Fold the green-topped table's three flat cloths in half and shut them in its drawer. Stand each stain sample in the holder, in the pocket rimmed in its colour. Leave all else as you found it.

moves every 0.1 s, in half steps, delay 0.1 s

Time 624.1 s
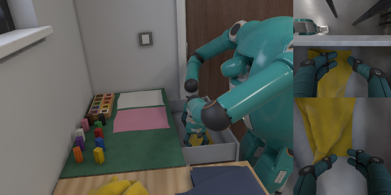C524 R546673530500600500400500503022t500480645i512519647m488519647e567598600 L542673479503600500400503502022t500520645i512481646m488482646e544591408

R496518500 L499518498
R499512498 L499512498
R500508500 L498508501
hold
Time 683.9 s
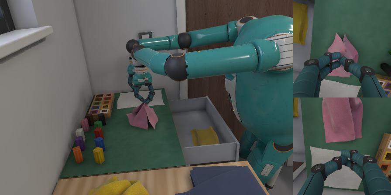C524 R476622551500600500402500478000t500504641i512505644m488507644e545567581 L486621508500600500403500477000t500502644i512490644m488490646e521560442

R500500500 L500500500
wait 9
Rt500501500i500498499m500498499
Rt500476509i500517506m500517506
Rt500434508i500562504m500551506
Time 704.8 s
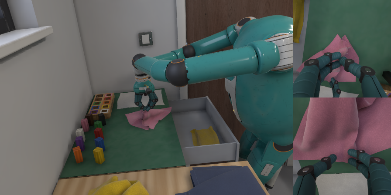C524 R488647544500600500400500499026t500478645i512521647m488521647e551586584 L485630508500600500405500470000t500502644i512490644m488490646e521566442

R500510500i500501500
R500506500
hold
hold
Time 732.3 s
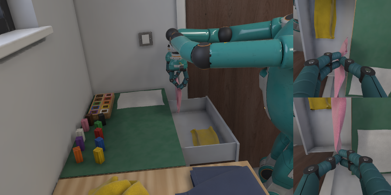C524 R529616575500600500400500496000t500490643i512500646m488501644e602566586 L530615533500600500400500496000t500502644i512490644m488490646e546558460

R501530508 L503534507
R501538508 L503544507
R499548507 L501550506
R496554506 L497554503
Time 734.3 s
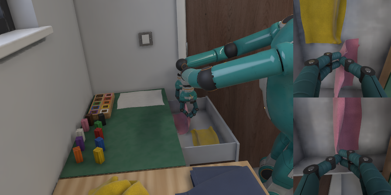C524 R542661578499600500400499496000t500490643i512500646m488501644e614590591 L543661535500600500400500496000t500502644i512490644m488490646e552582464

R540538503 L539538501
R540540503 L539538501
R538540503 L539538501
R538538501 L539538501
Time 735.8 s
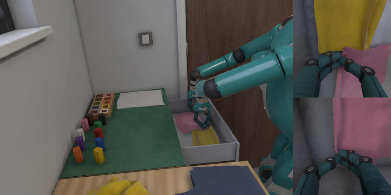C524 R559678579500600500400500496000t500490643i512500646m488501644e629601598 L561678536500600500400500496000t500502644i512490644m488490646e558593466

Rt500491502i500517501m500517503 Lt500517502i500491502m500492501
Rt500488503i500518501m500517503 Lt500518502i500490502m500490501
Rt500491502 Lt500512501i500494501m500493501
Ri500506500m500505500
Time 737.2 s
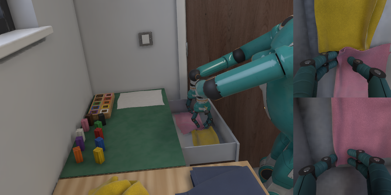C524 R559677579500600500400500496023t500479646i512519646m488519647e629601599 L561677536500600500400500496022t500520645i512481646m488481647e558593466

R500472500 L500472500
R496468500 L497470499500498500500
R493472499 L495472498500494500500
R488480498 L490480498500488500500
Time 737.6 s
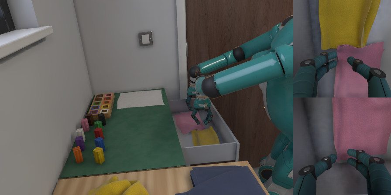C524 R559672579499600500400499496023t500479646i512520646m488519647e629598600 L561672536500600500400500495022t500520645i512481646m488481647e556590465

R485490500 L486488497500484500500
R482494499 L483494496500482500500
R481494497 L481496497500482500500
R481494497 L481496497500482500500
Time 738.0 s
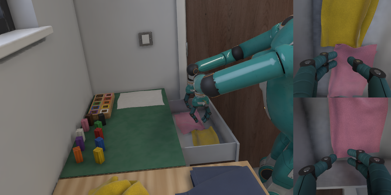C524 R556669579500600500400500496023t500479646i512520646m488519647e627597599 L558668535500600500401500484022t500520645i512481646m488481647e555588463

R481494497502498499500 L482494494500482500500
R482494499 L482494494500484500500
R484496498500500500500 L483494496500484500500
R484496498 L481494497500482500500
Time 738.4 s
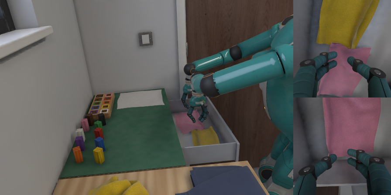C524 R552667578500600501400500495023t500479646i512520646m488519647e623596597 L554667534500600500404500472022t500520645i512481646m488481647e554588462

R482494499 L481494497500482500500
R480496498 L481496497500482500500
R481498497 L483498496500482500500
R480500498 L483500496500482500500
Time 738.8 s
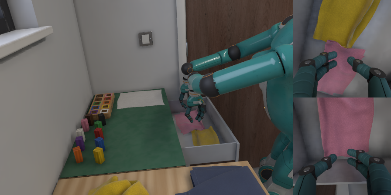C524 R549666578500600500400500495023t500479646i512520646m488519647e620595594 L551666534500600500408500461022t500520645i512481646m488481647e554587462

R480502500 L483502496500484500500
R480506498 L481506497500484500500
R480504498 L481506497500482500500
R480504498 L483504496500482500500
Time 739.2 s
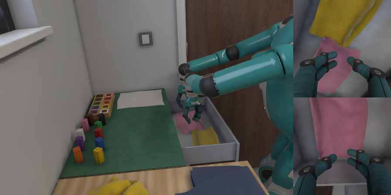C524 R544667578500600500400500496023t500479646i512520646m488519647e616594590 L546667533500600500415500448022t500520645i512481646m488481647e554588461

R480504500 L483504496500482500500
R480506498 L483504496500484500500
R480504498 L484504498500484500500
R483504496 L486504497500486500500
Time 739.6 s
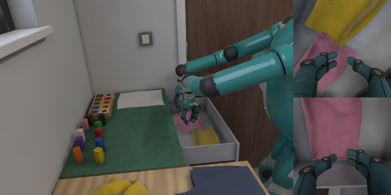C524 R539668577500600500400500496023t500479646i512520646m488519647e612593586 L543668532500600500422500437022t500520645i512481646m488481647e554588461

R488502498 L488504498500488500500
R491500499 L493502499500492500500
R494500501 L496500500
L497500499501498502500
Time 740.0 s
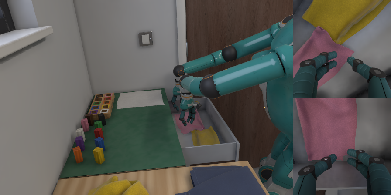C524 R537669577500600500400500495023t500479646i512520646m488519647e609592582 L540668531500600500428500431022t500520645i512481646m488481647e554589461

hold
L500500500500500500500
L500500500
hold
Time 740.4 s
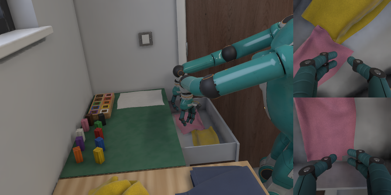C524 R536669577500600500400500495023t500479646i512520646m488519647e608592581 L540668531500600500429500430022t500520645i512481646m488481647e554589461

R500502500
R500504500499500498500 L497504499
R497508499 L497508497501498497500
R495512498501500497500 L496516495505496496500
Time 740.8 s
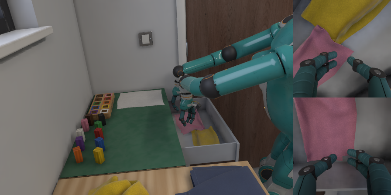C524 R536669577501600500400501495023t500479646i512520646m488519647e608592581 L539669531500600500429500430022t500520645i512481646m488481647e554589461

R493518499500500496500 L492520492507494495500
R495522498 L492522492505496496500
R495522498501500497500 L494524496505498496500
R498524501 L497526499
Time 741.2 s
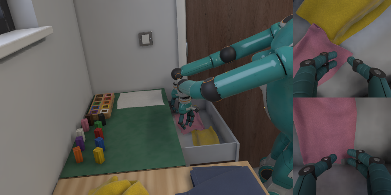C524 R535673576503600500400503495023t500479646i512520646m488519647e605591574 L538673530503600504431505428022t500520645i512481646m488481647e554591459

R498522501 L498522501
R500518500 L500516500
R502510499 L500510500
R500504500 L500506500
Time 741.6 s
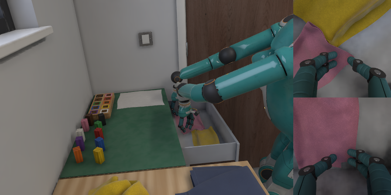C524 R535678576504600500400504495023t500479646i512520646m488519647e601590565 L538677530504600505431506428022t500520645i512481646m488481647e556594460

Re501500502 L500502500
hold
hold
R500500500
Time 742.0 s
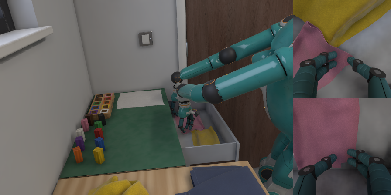C524 R535678576504600500400504495023t500479646i512520646m488519647e601590566 L538678530504600505431506428022t500520645i512481646m488481647e556594460

R500502500 L500504500
R500506500 L500506500
R502508499 L500508500
R502506499 L501508502
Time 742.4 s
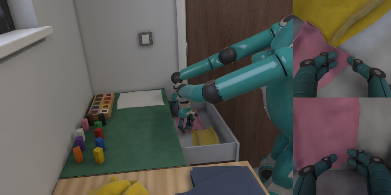C524 R535679576504600500400504495023t500479646i512520646m488519647e600590564 L538679530504600505431506428022t500520645i512481646m488481647e556594460

R503504501
hold
hold
L499500498
hold
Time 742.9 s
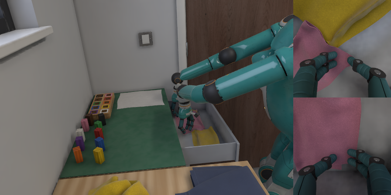C524 R535679576504600500400504495023t500479646i512520646m488519647e600590563 L538679530504600505431506428022t500520645i512481646m488481647e557595461

R500504500 L500502500
R502506499 L500506500
L500508500
L502510499
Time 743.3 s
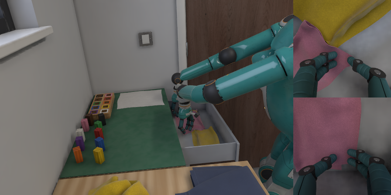C524 R535680576503600501400503496023t500479646i512519646m488519647e600590562 L538680530504600505431506428022t500520645i512481646m488481647e557595461

hold
Lt500501501i500499501
hold
Ri500500501
Rm500501500 Lt500502501
R503506501500500500500 L500508500
R503506501499500503500 L500506500498500501500
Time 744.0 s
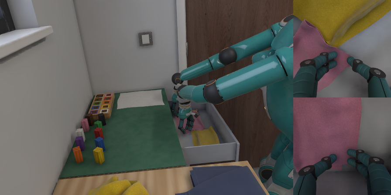C524 R536680576503600501400503495022t500479646i512519646m488519646e600590562 L538680530504600505431506428021t500519645i512482646m488481647e557595461

Lt500502502
R503506501499500503500
Rm500501501 Lt500502501i500498501
Ri500502501 L500506500
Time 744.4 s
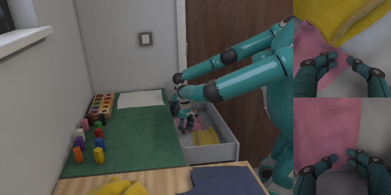C524 R536680576501600500400501495021t500480645i512518646m488519646e604593570 L538680530503600504431505428021t500519646i512482646m488481647e557595462

Lt500503501i500498501
Ri500503501m500502501
hold
Li500498501
Ri500503501
hold
Ri500503501
L499506498498500501500
R503508501i500504501
L500508500496500502500i500498501
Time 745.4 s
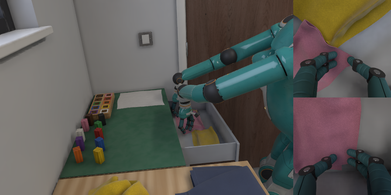C524 R536680576501600500400501495022t500480645i512519647m488519647e604593570 L538680530503600503431504428022t500520646i512481647m488481647e557595462

Lt500503500
L499508498499500503500
Rt500501500m500503501 L499508498t500502500
Lt500499500i500497501
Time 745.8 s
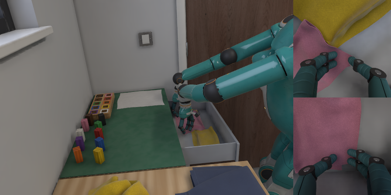C524 R536680576501600500400501495022t500480645i512519647m488519647e604593571 L538680530502600502431503428024t500523646i512481647m488481647e557594463

hold
Lt500498500
hold
Rt500499500
Ri500502501
hold
L499508498500500500500
hold
L499508498500500500500
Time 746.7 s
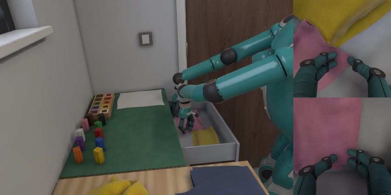C524 R536680576500600500400500495022t500480645i512519647m488519647e604593571 L538680530502600503431503428022t500521646i512481646m488481647e557594462

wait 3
Lt500500499
hold
Rt500499501 Li500497502
hold
L499508498500500500500i500496502
L499510498t500500501
L499510498501500497500
hold
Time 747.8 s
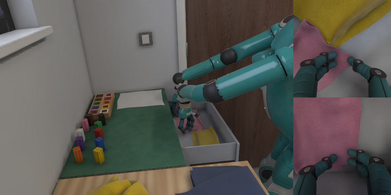C524 R536680576501600500400501495022t500480646i512519647m488519647e604593571 L538680530503600503431504428022t500521645i512481647m488481647e557595462

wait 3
Rt500498500 L502508499
hold
R503510501
hold
hold
Rt500503500i500497500m500497500 Lt500495500i500503501m500504500
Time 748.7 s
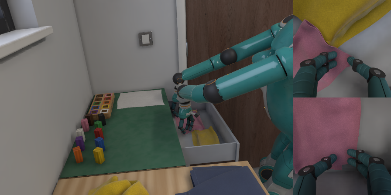C524 R536680576500600500400500495023t500479645i512519647m488519647e604593570 L538680530503600504431505428022t500520646i512481647m488481647e557595462

Rt500504500i500495500m500495500 L503508501i500505500m500505500
Rt500505500 L503510503t500494500i500505500m500505500
Rt500504500i500496500m500496500 L503508503t500495500i500505500m500505500
R502508499t500504500i500496500m500496500 L503508503t500495500i500505500m500505500
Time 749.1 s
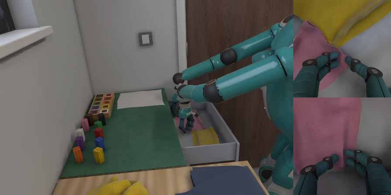C524 R536680576500600500400500495015t500483645i512515646m488515646e604593570 L538680531504600504431505428013t500515646i512485646m488485647e557595462

Rt500504501i500496501m500496501 L503508503t500495500m500505500
Rt500504501i500496501m500496501 L505508502t500495500i500504501m500505500
Rt500504500i500496500m500496500 L505508502t500495500i500503501m500505500
R504510500t500505500i500495500m500495500 L503508503t500495500i500503501m500505500
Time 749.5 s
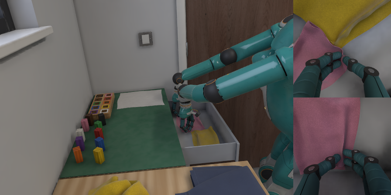C524 R535680576501600500400501495004t500488646i512510647m488510647e604593570 L539680532504600504431505428001t500509646i512491646m488491647e558595463

Rt500505500i500495500m500495500 L503510501t500494500i500504501m500506500
Rt500500499i500495500m500495500 Lt500498499i500504500m500506499
Rt500499499i500494499m500494499 L502510499i500505500m500507499
Ri500494499m500499499 Lt500493497i500503499m500505498
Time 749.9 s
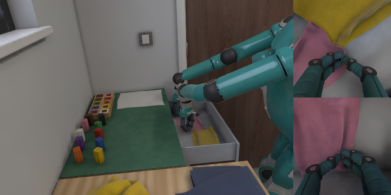C524 R535680576500600500400501495000t500489646i512506647m488507647e604593570 L540680532503600504431505428000t500509647i512494647m488494648e558595463

Rt500509498i500496498m500495498 Lt500486494i500507497m500509496
Rt500515495i500492496m500491496 L498508496t500479490i500511494m500513493
Rt500519491i500489494m500487494 Lt500478489i500513493m500515492
Li500512494
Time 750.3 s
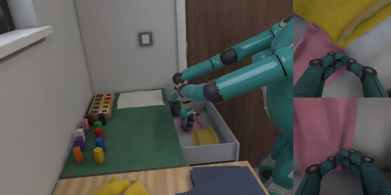C524 R536680576501600500400501495000t500491645i512504646m488504646e604593570 L540680532503600504431505428000t500507646i512495646m488495647e558595463

Ri500488494 Lt500481490
R503508501
hold
hold
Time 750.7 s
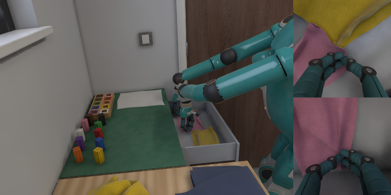C524 R536680576501600500400501495000t500492645i512504646m488504646e604593570 L540680532503600504431505428000t500506646i512495646m488496647e558595463

R503504501 L502502499
R504498500 L502496499
R504488500 L504488500
R506480499 L504480500
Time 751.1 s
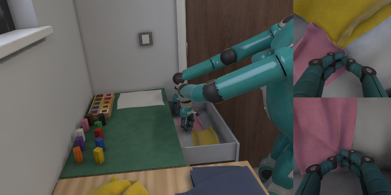C524 R536679576501600500400501496000t500492645i512504646m488503646e605594572 L540679532504600504431505428000t500506646i512495646m488496647e557595463

R511476500 L507476501498504501500
R514478498 L509476501498506501500
R514478498500500500500 L513476501498508501500
R513478499 L513478501496510502500
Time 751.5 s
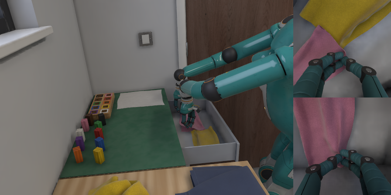C524 R538674576501600500400501495000t500492645i512504646m488503646e609594580 L541674532503600503429504429000t500506646i512495646m488496647e556592462

R515478500 L513478501496512502500
R515480500 L513478501497512503500
R515482500 L511482500498510501500
R511484500 L509486501498508501500
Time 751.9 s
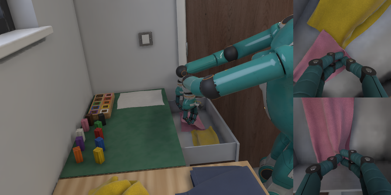C524 R541669576500600501400500495000t500492645i512504646m488503646e612593586 L544668533500600501423501436000t500506646i512495646m488496647e554589461

R509490501 L507490501498506501500
R504494500 L506494499498504501500
hold
L500500500
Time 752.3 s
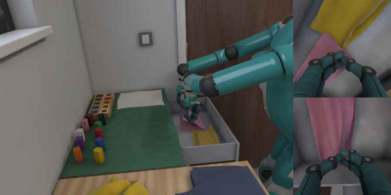C524 R542666576500600500400500495000t500492645i512504646m488503646e614593589 L545666533500600500421500439000t500506646i512495646m488496647e553588461

hold
hold
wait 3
R506496499 L506498499500502500500
R513490499 L511494500500504500500
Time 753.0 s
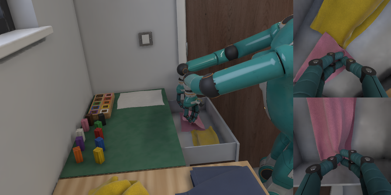C524 R542666576500600500400501495000t500492645i512504646m488503646e614593589 L545666533500600500421500439000t500506646i512495646m488496647e553588461

R520484500 L517486499500504500500
R524480501498500501500 L523482499500506500500
R529476501 L525478498500506500500
R530474498 L527478497500506500500
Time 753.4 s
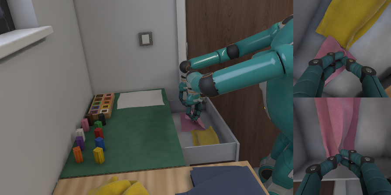C524 R547662576500600500400500495000t500492645i512504646m488503646e618593594 L549662533500600500419500442000t500506646i512495646m488496647e553587460

R530472498 L527478497500506500500
R532474499 L528478499499508498500
R533478501499502498500 L530480500499508498500
R536482502e522490526 L530482500500506500500
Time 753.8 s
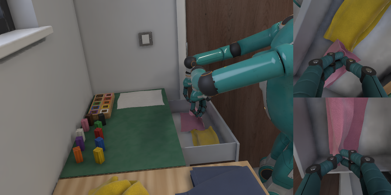C524 R553656576500600500400500495000t500492645i512504646m488503646e623592600 L555657532500600500416500446000t500506646i512495646m488496647e551585459

R538486501500504496500 L532484499500504500500
R539488501499504494500 L533486501500506500500
R539492501499504494500 L533490501499506498500
R538496501501504493500 L530492500
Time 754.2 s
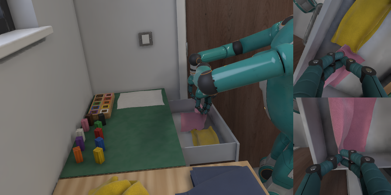C524 R562653576503600500400503498000t500492645i512504646m488503646e628590605 L562654532500600500413500450000t500506646i512495646m488496647e551584459

R538506501501504491500 L524500501500502496500
R535516500500502489500 L520506500499502494500
R531520502500502489500 L516512502499500494500
R527518502501502491500 L513510501500500496500
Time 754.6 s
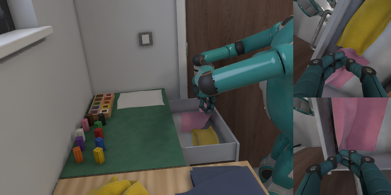C524 R569655577509600500400509500000t500492645i512504646m488503646e632591607 L567654533503600500413502451000t500506646i512495646m488496647e552585460

R520514502499500494500 L511508500
R513508501500500496500 L506504499501500497500
hold
R502502499 L500502500
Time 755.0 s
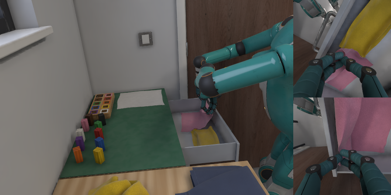C524 R573657577513599500401513501000t500492645i512504646m488503646e634592607 L569656533505600501413505451000t500506646i512495646m488496647e552586460

hold
hold
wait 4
R494500501 L494500501
R488502503499500503500 L487502499499502503500
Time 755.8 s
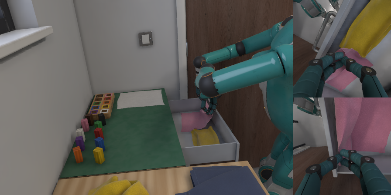C524 R574657577513599500401513501000t500492645i512504646m488503646e634593607 L569656533505600501413505451000t500506646i512495646m488496647e552586460

R482504503501502506500 L477502501500502504500
R476508504501502508500 L468504503500502504500
R470508502499502509500 L464504502500502504500
R468508503499502509500 L464506502498502505500
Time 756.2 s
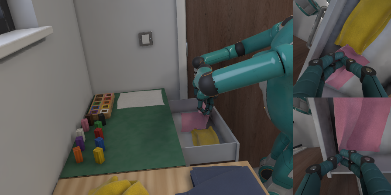C524 R570658578510600500400510502000t500492645i512504646m488503646e632593606 L565656533503600500412503452000t500506646i512495646m488496647e552586460

R469512504 L464512502500502504500
R472518505501500506500 L467518503
R473520503 L468522503
R473520503500500504500 L470524502
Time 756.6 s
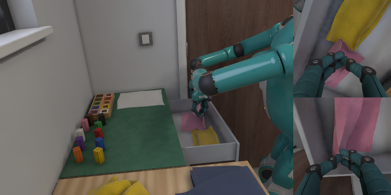C524 R562661578504600500400504503000t500492645i512504646m488503645e630594604 L556660534500600500412500453000t500506646i512495646m488496647e552585461

R473520503501500506500 L470524502500502500500
R474522505 L470524502
R474522505500500504500 L472524501
R473522503 L472526501
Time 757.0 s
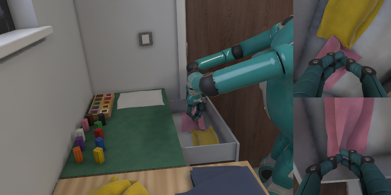C524 R557665579502600500400502503000t500492645i512504646m488503645e627595601 L551664534501600500411500454000t500506646i512495646m488496647e553587462

R476524504 L472528501
R476524504 L473528503
R477526503 L473528503501502502500
R477526503 L475528502
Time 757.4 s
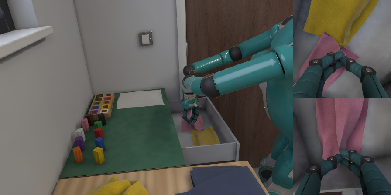C524 R551671579501600499400501503000t500492645i512504646m488503645e623597596 L544671535501600500411501454000t500506646i512495646m488496647e555589464

R479524502 L478528500
R484522503 L485526500
R492520501 L491520499
R497514499 L496514500
